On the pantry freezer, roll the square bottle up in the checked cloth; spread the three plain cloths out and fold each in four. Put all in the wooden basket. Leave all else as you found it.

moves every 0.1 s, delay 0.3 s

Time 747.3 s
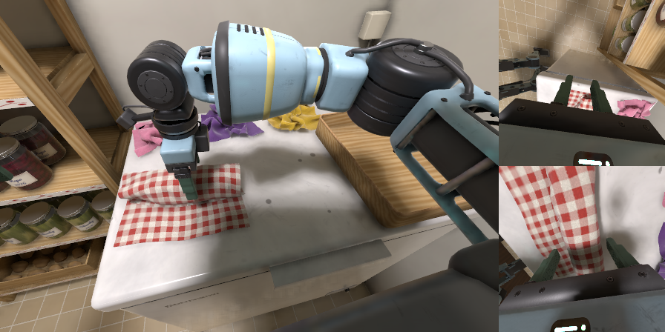C548 R471585316500600500486500599088e549532314 L406561293499600500477500597034e370517227

hold
hold
hold
R501500500500500500460
R501499500501500500460
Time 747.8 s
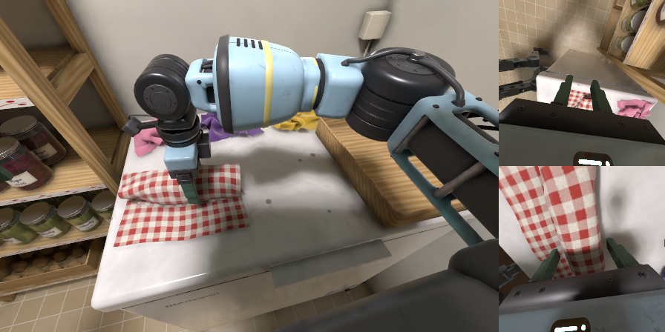C548 R471589316500600500486500599088e549534314 L406561293499600500477500597034e370517227

R500499500501500500460
R500500500500500500460
R500500500499500499490
R500500500500500499490
R500500499500500500490
R500500500500500500490
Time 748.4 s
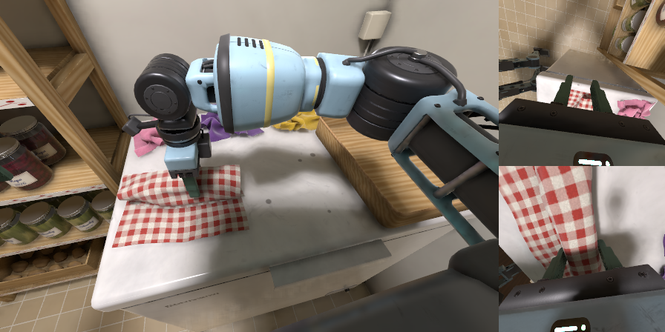C548 R472588317500600500486499599057e550534314 L406561293499600500477500597034e370517227

hold
hold
R500500500503500501500
R499499501507499502500
R499498502511500502500
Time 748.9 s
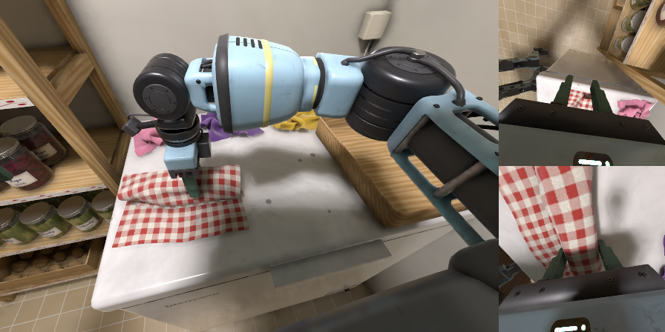C548 R472588317500600500486500599057e549534314 L406561293499600500477500597034e370517227

R499497503514500502500e502487499
R500497503515500502500
R500497503516500502500
R500497503516501502500
R499497503516500502500
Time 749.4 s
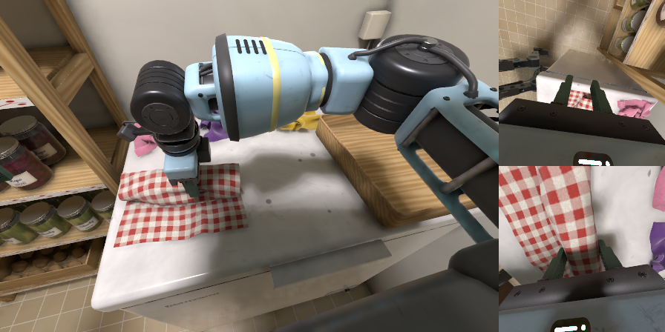C548 R471588317497598518485482597057e550531314 L406561293499600500477500597034e370517226

R499498502516500502500
R499498502516500502500
R500498502516500502500
R500498502516501503500
R500499502515501503500e490493496
